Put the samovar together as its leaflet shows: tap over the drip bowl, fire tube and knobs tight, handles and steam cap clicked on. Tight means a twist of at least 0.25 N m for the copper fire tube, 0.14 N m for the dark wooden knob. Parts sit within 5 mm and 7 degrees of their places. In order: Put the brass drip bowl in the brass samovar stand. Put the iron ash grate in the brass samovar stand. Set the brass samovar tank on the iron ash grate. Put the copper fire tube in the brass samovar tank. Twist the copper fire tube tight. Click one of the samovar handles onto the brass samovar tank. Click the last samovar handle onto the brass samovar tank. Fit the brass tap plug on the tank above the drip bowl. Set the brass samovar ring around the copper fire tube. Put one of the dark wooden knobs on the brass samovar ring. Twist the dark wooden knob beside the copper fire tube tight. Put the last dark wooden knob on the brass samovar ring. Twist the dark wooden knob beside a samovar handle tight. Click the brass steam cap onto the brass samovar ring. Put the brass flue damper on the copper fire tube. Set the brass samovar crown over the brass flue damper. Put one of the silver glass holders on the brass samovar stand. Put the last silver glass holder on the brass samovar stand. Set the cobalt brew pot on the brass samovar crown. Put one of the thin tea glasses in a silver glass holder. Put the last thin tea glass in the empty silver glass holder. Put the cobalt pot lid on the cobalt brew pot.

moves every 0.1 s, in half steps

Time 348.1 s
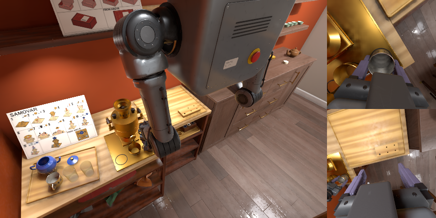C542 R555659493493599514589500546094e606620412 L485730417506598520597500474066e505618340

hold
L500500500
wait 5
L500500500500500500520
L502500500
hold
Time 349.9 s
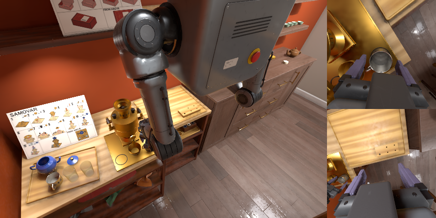C542 R555659493493599514589500546094e606620412 L486723417506598520597500474086e507617337

L498448500500490502500
L498440500500476502500
L498434500500468500500
L494430499500464500500
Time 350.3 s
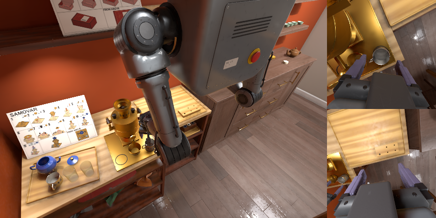C542 R555659493493599514589500546094e606620412 L485709417501598521600500492086e512614331

L490428498500464500500
L490428498500464500500e527484484
L487428495500462500500
L481430493500462500500
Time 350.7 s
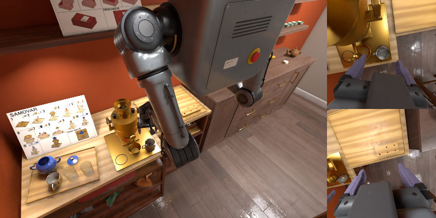C542 R555658493493599514589500546094e606620412 L482693416495598521598500521086e518610327

L472432489500464500500
L467436485500464502500
L463446483500466500500
L456458479498468500500
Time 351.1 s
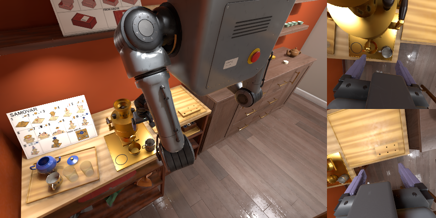C542 R555659493493599514589500546094e606620412 L475680412490598519589500546086e514610324

L449474475498468500500
L440486475500468500500
L437496470500466500500
L432502468500464502500
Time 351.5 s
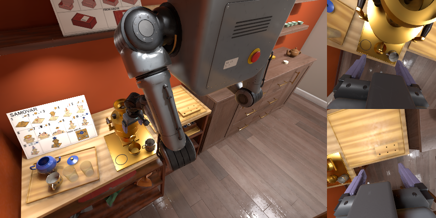C542 R555659493493599514589500546094e606620412 L461677406486598516574500568086e515610325

L430506468500464502500
L432510467500464500500
L434512467500464500500e503508528
L434510467500464502500e485512519
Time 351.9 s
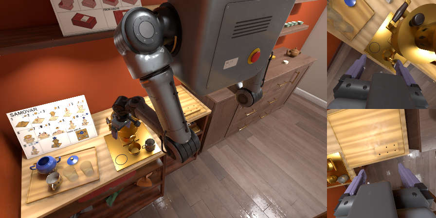C542 R555659493493599514589500546094e606620412 L446679399482598511552500585086e519611332

L431510464498462501500e483514520
L434512467500462500500e482514524
L434512469500464500500e478514521
L432512467500464500500e473516526
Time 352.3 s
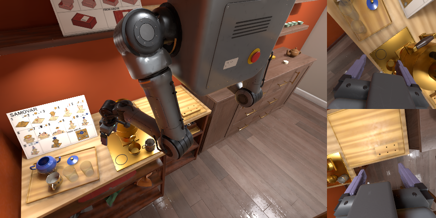C542 R555658493493599514589500546094e606620412 L431682391480598505526500597086e515615338

L432510467500464500500e473516534
L434512467500464500500e468516537
L434512467500464502500e462516536
L432512467500464502500
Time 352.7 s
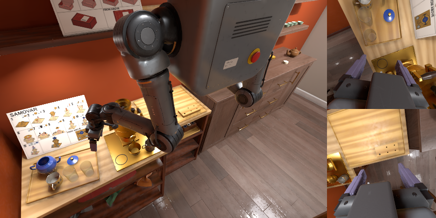C542 R555659493493599514589500546094e606620412 L418684385479598500501500600086e508618346

L434512467500464500500
L434512467498462500500
L434512467498464500500
L435512465500464502500
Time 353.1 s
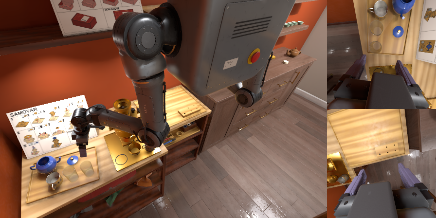C542 R555659493493599514589500546094e606620412 L402687377481598493470501595086e496621353

L436514467500464502500
L434514467500464500500
L434512467500464500500
L436512467500462500500
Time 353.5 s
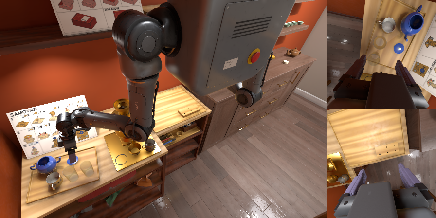C542 R555659493493599514589500546094e606620412 L387691369483598488444500583086e482621359

L436512467500464500500
L434512467500464500500
L436514467498464500500
L436514467498464501500
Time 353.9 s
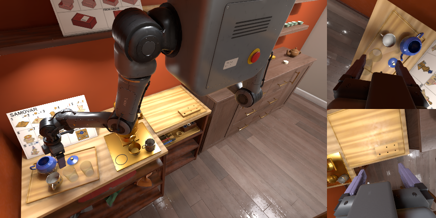C542 R555659493493599514589500546094e606620412 L373694362488598483423501564086e465618365

L437512470500464502500
L437512470500464500500
L449510475500472500500
L462506480500480502500
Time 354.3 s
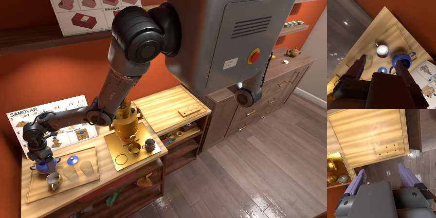C542 R555659493492599514589500546094e606620412 L360696356492598481410501544086e447610368

L482506489500488500500
hold
hold
L502500500500500500500
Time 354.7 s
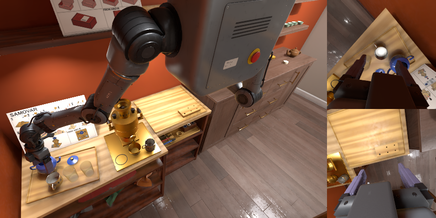C542 R555659493493599514589500546094e606620412 L359697355492598481409501541086e442608368

L500500500
R500506500 L498506500
R500520500e500518500 L500520500e502520499
R500536500e500536500 L500534500e504540499
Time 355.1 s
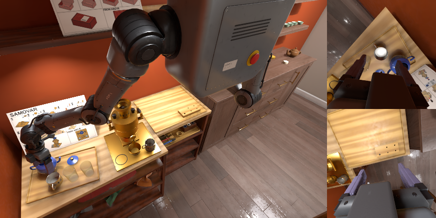C542 R555662493493599514589500546094e606621411 L359700355492598481409501540086e442609368

R500546500e499544498 L502548500e500544500
R500550500e497542495 L500550502e496538501
R500546500e499540498 L498546500e498540501
R500542500e500540500 L499542498e502542500
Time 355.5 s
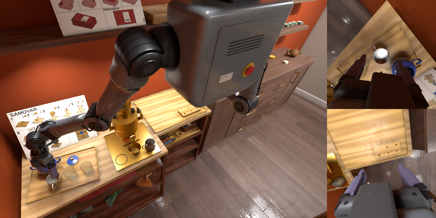C542 R555672493493599514589500546094e606631411 L359711355492598481409501540086e442618368

R500538500e502540500 L500540500e502542500
R500534500e503540503 L500534500e504544501
R500524500e505536505 L500522500e508540500
hold
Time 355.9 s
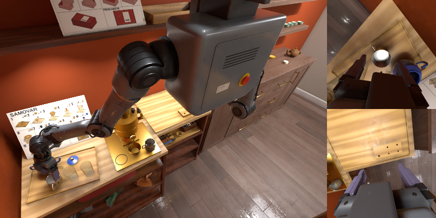C542 R555679493493599514589500546094e606640411 L359717355492598481409501540086e442628368

hold
hold
L500502500
hold
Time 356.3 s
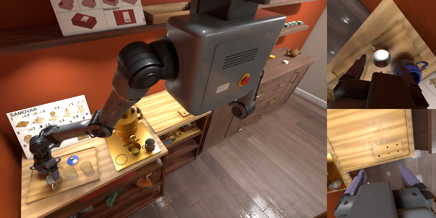C542 R555679493493599514589500546094e606640412 L359717355492598481409501540086e442628368

R500500500 L500500500500500500488
hold
hold
hold
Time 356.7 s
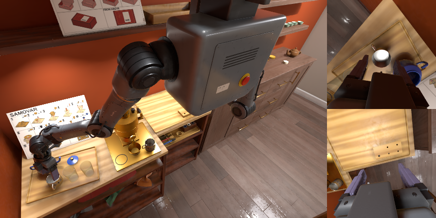C542 R555679493493599514589500546094e606640412 L359717355492598481409501540074e442628368

hold
hold
L500508500
L500526502500498502500
L498540501
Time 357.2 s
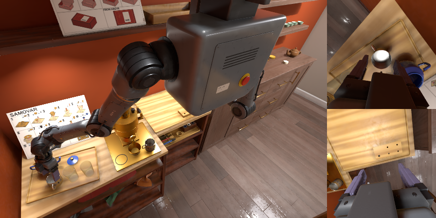C542 R555679493493599514589500546094e606640412 L359721355492598480408500540074e441627368

L498550501
L498548500502500500500
L500538500
L500524500
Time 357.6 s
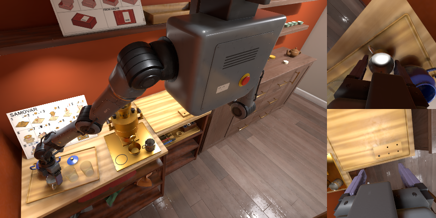C542 R555679493493599514589500546094e606640412 L358730355492598481408500540074e433621367

hold
hold
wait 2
L500500500500500500492
hold
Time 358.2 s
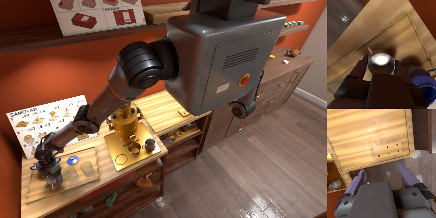C542 R555679493493599514589500546094e606640412 L358731355492598481408500540074e431620366

hold
hold
hold
L500500500500500500492
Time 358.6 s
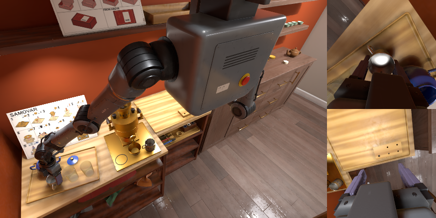C542 R555679493493599514589500546094e606640412 L358731355492598481408500540066e431620366

hold
hold
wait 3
Le512512495
Le521518489
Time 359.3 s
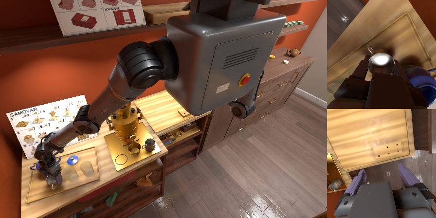C542 R555679493493599514589500546094e606640412 L358731355492598481408500539066e432621366

Le520518484
L498492500e527522482
L498474500500502500500e541532484
L502452500500510500500e555538485
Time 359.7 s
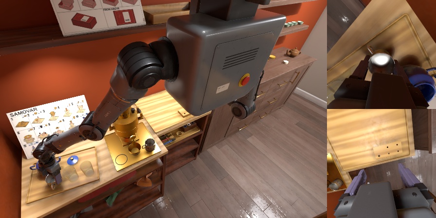C542 R555679493493599514589500546094e606640412 L358728355492598481408500540066e439627362

L503430505500522500500e565540479
L508416508500528500500
L516412516500532500500
L529416526500536500500
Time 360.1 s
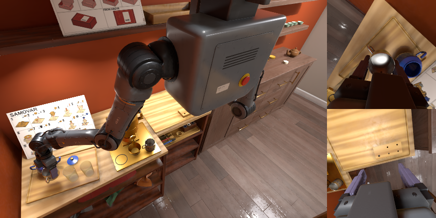C542 R555679493493599514589500546094e606640412 L360711357488598483418499557066e454635356

L540430537500536500500
L552450548500534500500
L562472557499534498500
L569490561499534498500
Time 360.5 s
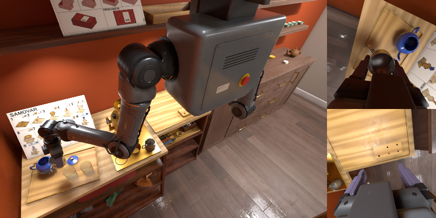C542 R555679493493599514589500546094e606640412 L372699368484598487436500577066e467639351

L576502560500536500500
L581510555502536500500
L585512548500536500500
L587510540500536500500
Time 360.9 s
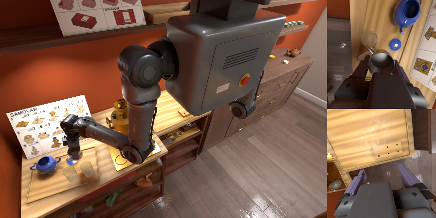C542 R555679494493599514589500546094e606640412 L390700380480598492460500592066e482641346

L590510535500536498500
L593512532500534498500
L594512528500534500500
L594510521500536500500
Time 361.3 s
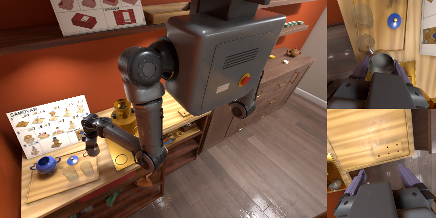C542 R555679494493599514589500546094e606640412 L410702387479598497486500599066e496639338

L595510517500536500500
L595510517500536500500
L596510514500534498500e531472442
L586510511500530498500
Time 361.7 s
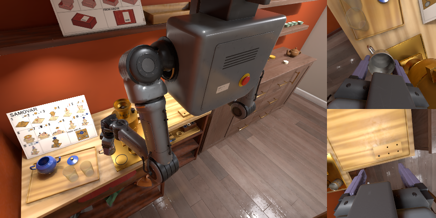C542 R555679493493599514589500546094e606640412 L432705391479598503513500599066e504634325

L566508508500524500500
L542504504502516500500
L518502500
L504500501
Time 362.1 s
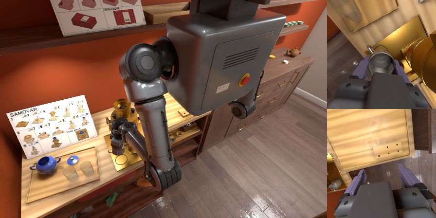C542 R555679493493599514589500546094e606640412 L442706392480598506526500597066e505630318

hold
hold
hold
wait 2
L498498500
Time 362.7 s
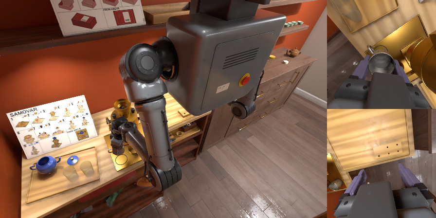C542 R555679493493599514589500546094e606640412 L442706392480598506526500597066e505630318

hold
hold
L500500500
R500506500e500508500 L500508500e500508502
R500522500e500522500 L500522500e500522502
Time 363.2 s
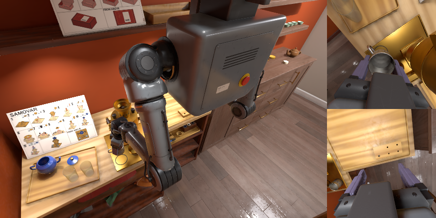C542 R555679493493599514589500546094e606641412 L441707392480598506526500597066e506631319

R500538500e500536500 L500536500e500536502
R500548500e499542498 L500546500e500542502
R500550500e497542495 L500550500e499544504
R500544500e499540498 L500544500e500542502
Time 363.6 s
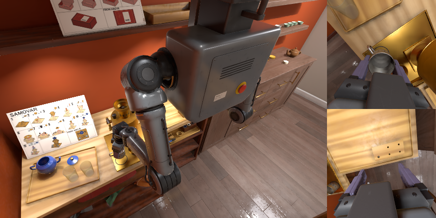C542 R555689493493599514589500546094e606649411 L442716392480598506526500597066e506640319

R500540500e500540500 L500540500e500540500
R500540500e500540500 L498540500e500540500
R500534500e503540503 L498534500e499540498
R500520500e505534505 L500518500e499532496
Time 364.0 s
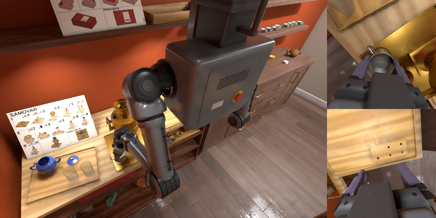C542 R555698493493599514589500546094e606658411 L441725392480598506526500597066e506649319

Le499514498
hold
hold
hold
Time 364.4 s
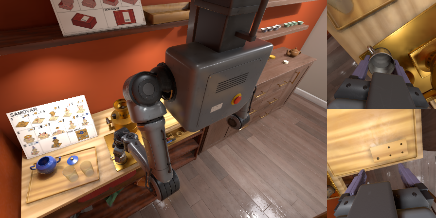C542 R555699493493599514589500546094e606660411 L441726392480598506526500597066e506650319

hold
L500502500
L500506502
L501508502
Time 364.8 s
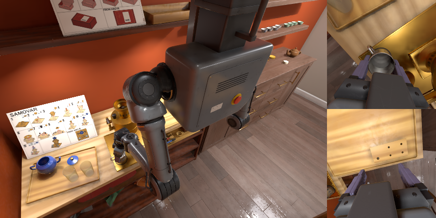C542 R555699493493599514589500546094e606660411 L441727392480598506526500597066e506650319

L501508502498500500500
L500508500
L500508500
L500510500
